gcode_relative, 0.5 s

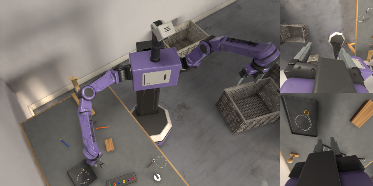R 573 -480 131, 6 -3 -100, -73 68 -6, 29. L 432 398 641, 0 0 -100, 0 -100 0, 94. Base. Camera 961 -252 1503, -54 9 -84, 17 99 -1

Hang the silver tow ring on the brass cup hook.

T1 G91 G1 X7.8 Y113.3 Z0.1 A0.2 B1.2 C16.4 S29.0
